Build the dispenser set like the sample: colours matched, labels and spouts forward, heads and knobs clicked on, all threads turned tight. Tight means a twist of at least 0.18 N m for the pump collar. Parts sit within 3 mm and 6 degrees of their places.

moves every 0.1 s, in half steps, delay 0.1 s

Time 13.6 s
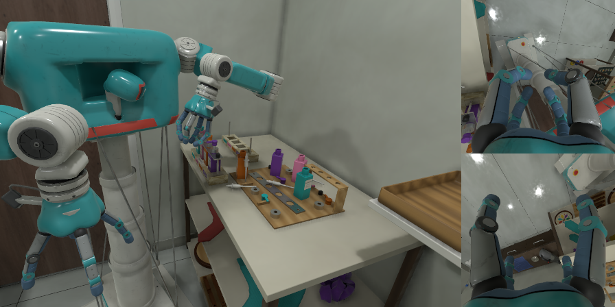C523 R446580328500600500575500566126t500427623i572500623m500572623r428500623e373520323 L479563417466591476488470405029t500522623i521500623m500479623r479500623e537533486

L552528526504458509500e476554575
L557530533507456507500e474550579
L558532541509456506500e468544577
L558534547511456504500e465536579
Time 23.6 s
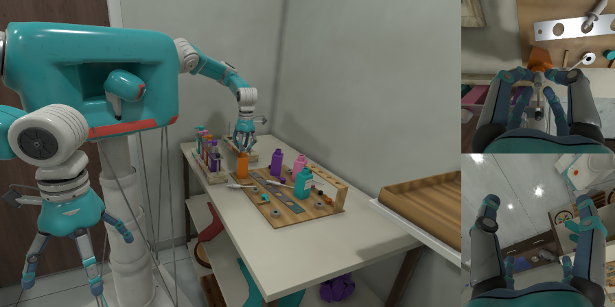C523 R446580328500600500575500566126t500427623i572500623m500572623r428500623e373520323 L521597495500600503592501461035t500525623i524500623m500477623r476500623e498529561

L498518502498500500500
L500524502498500502500
L500522502498500502500
L500514500498500500500
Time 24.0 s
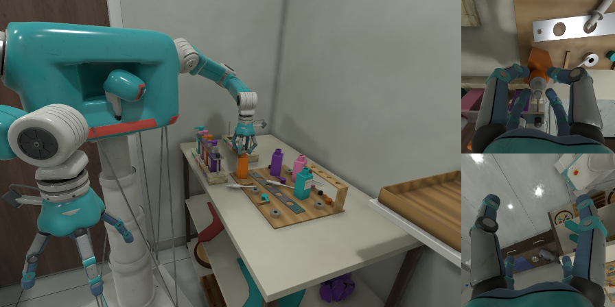C523 R446580328500600500575500566126t500427623i572500623m500572623r428500623e373520323 L521602495499600501592501461038t500526623i526500623m500474623r474500623e497532561

hold
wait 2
Lt500496500i495500500m500505500r505500500
hold
Li495500500m500505500r505500500
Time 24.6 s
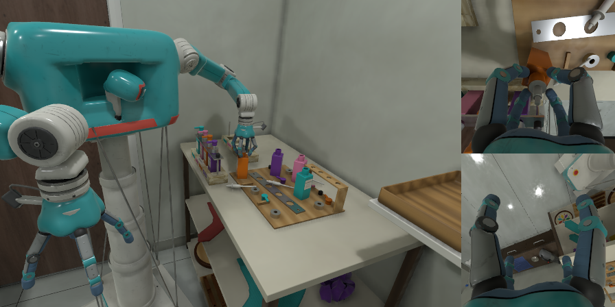C523 R446580328500600500575500566126t500427623i572500623m500572623r428500623e373520323 L521603495500600501592501461035t500524623i525500623m500476623r475500623e496532561

Lt500496501i495500500m500505500r505500500
Lt500496501i495500500m500505500r505500500
Lt500496500i495500500m500505500r505500500
Lt500494500i494500500m500505500r506500500
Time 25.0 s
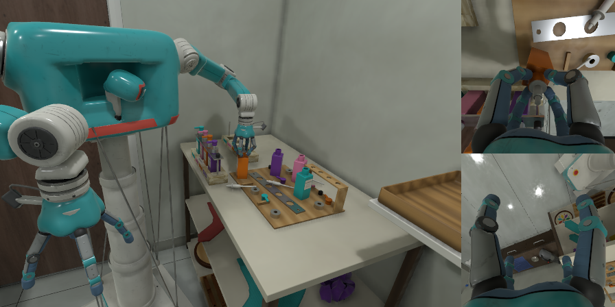C523 R446580328500600500575500566126t500427623i572500623m500572623r428500623e373520323 L521603495500600501592501461025t500520624i519500624m500481623r481500623e496532561

Lt500494500i499500500m500500499r503500500
Lt500496498i493500497m500506497r506500497
Lt500490494i483500491m500517491r516500491
Lt500484490i474500484m500526485r524500485
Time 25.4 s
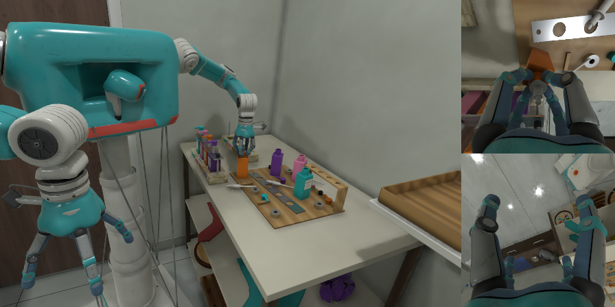C523 R446580328500600500575500566126t500427623i572500623m500572623r428500623e373520323 L521603495500600501592501461022t500517624i518500624m500481623r483500624e496532561

Lt500483490i473500483m500527484r525500484
L500492502i474500484m500526485
L501480504m500525485
L507458516500498500500
